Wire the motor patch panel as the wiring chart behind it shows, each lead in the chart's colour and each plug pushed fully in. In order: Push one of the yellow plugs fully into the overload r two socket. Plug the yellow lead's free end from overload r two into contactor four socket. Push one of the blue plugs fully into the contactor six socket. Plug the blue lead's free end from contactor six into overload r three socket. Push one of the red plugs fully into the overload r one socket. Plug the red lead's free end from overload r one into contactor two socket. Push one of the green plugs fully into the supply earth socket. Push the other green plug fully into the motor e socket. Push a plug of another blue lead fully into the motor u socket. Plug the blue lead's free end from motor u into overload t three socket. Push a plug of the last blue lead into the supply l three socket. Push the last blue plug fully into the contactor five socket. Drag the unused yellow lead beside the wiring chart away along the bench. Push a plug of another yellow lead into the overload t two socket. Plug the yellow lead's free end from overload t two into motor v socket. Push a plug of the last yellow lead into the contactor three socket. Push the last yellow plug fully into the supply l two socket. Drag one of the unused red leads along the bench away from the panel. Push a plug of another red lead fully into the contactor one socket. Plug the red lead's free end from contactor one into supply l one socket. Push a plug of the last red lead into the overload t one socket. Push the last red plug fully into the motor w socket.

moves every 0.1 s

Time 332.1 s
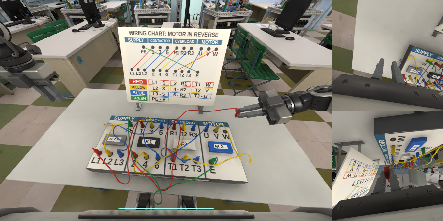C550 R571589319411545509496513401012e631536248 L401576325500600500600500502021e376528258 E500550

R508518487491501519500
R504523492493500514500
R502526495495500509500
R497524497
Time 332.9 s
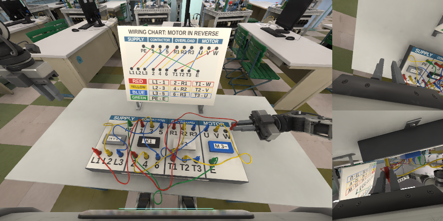C550 R570603315403525506494500400012e629542257 L401576325500600500600500502021e376528258 E500550

R490501501
R493500500
R496499500
hold
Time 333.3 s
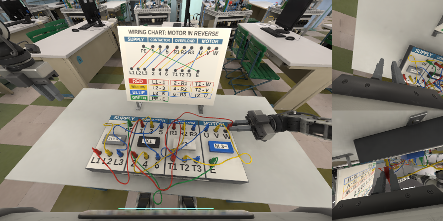C550 R567604315403525506494500400012e629543258 L401576325500600500600500502021e376528258 E500550

R500500500
hold
hold
R500500500
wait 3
R500501500
R499503500500500499500
R499505500
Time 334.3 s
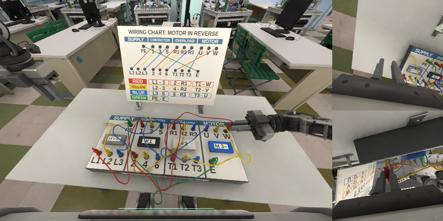C550 R567604315403525506494500400012e628543258 L401576325500600500600500502021e376528258 E500550

R500505500
R500506500
R500506500
R500506500
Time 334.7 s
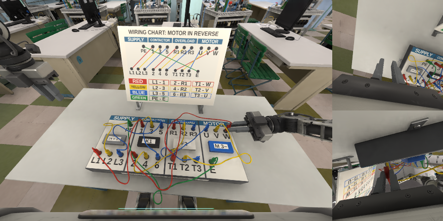C550 R566606315404526506494500400012e628544259 L401576325500600500600500502021e376528258 E500550

R500508500
R500509500
R500509500
R500511500
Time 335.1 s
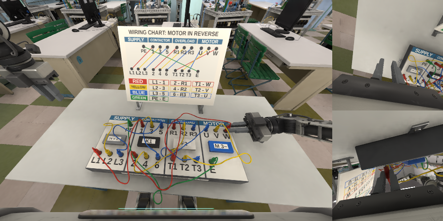C550 R567607315403525506494500400012e628545260 L401576325500600500600500502021e376528258 E500550

R500512500
R500514500
R499516500
R499516500
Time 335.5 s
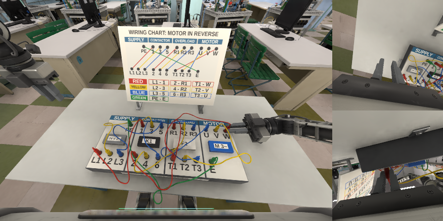C550 R567609315403523506494500400012e627546261 L401576325500600500600500502021e376528258 E500550

R499517500
R499519500
R499522500
R501501502500500500500
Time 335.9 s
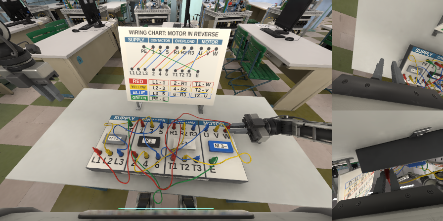C550 R567609316402521505495501400013e627547263 L401576325500600500600500502021e376528258 E500550

hold
hold
hold
hold
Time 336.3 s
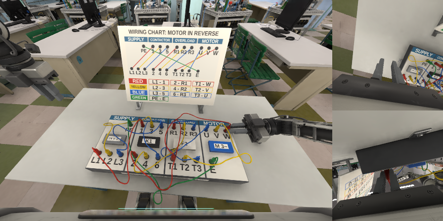C550 R567609315402521505495500400012e627547261 L401575325500600500600500502021e376528258 E500550

hold
R501498502
L500501500
R501497502
hold
hold
R500500500500500500500
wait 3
R500500500500500500510
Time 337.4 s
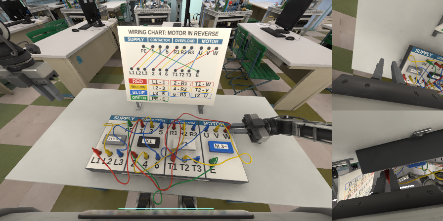C550 R566609315402522505495500400012e627547261 L401576325500600500600500502021e376528258 E500550

R500500500500500500509
hold
hold
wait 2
R503496500
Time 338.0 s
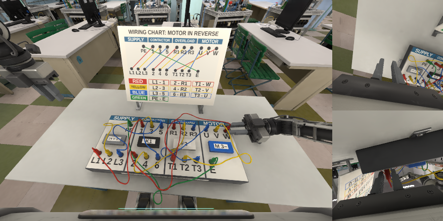C550 R566609315402522505495500400021e627547261 L401576325500600500600500502021e376528258 E500550

R506492501
R509488501501500499500
R511485501503500498500
R514483501506499495500
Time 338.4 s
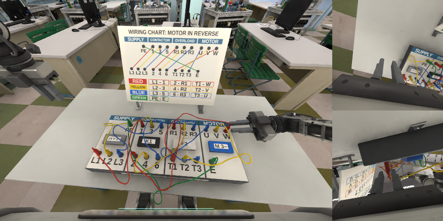C550 R570604315403523505495502400021e628544258 L401576325500600500600500502021e376528258 E500550

R515481501509498491500
R514482502513496487500
R512484503516493484500
R511486504518490481500
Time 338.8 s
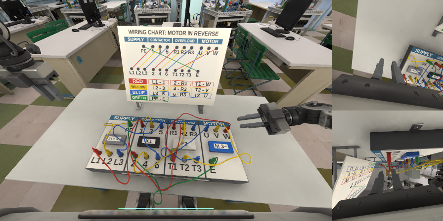C550 R576597316408539505503520402021e631538252 L401576325500600500600500502021e376528258 E500550

R510487504520489479500
R510487504520487479500
R511487504519486479500
R512488505517484478500
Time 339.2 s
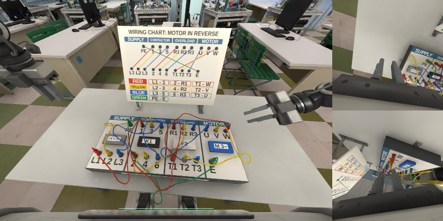C550 R580591318423564505530543415021e632535247 L401576325500600500600500502021e376528258 E500550

R513489505516483478500
R513490506515481479500
R515491507513480479500
R517492508511479479500
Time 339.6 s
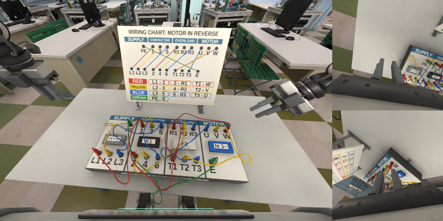C550 R586587320445584503565544438021e631534249 L401576325500600500600500502021e376528258 E500550

R518493508510478479500
R518493508509477479500
R519492508507477479500
R518491508505478480500
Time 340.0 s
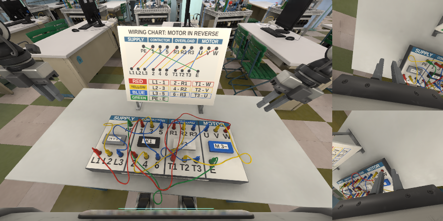C550 R594583324473596502592526470021e630532254 L401576325500600500600500502021e376528258 E500550

R517490507503479482500e496492515 Le500500499
R515488506501482485500
R512487505500486488500
R507489503500491492500
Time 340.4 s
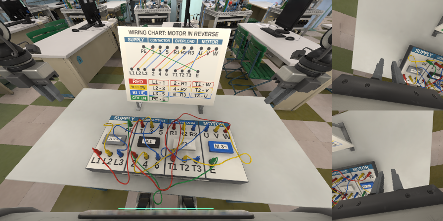C550 R600579327495600500600505496021e629530260 L401576325500600500600500502021e376528258 E500550

R504491502500495495500
R502494501
R500496500500499499500
hold
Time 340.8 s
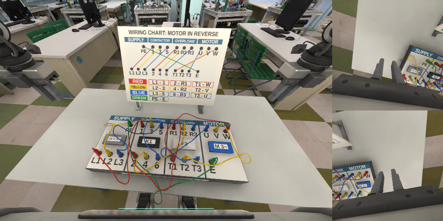C550 R602576327500600500600500501021e628529261 L401576325500600500600500502021e376528258 E500550

hold
R500500500
hold
hold
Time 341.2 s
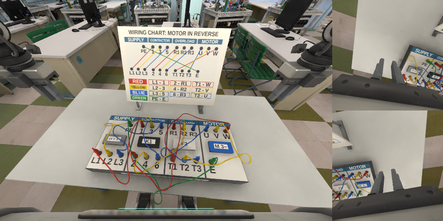C550 R601576327500600500600500501021e628529261 L401576325500600500600500502021e376528258 E500550

hold
hold
hold
hold
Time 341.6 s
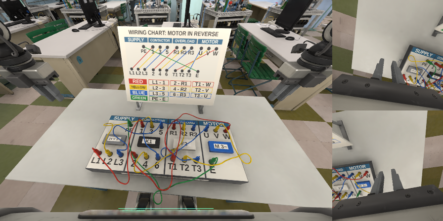C550 R601576327500600500600500501021e628529261 L401576325500600500600500502021e376528258 E500550

done
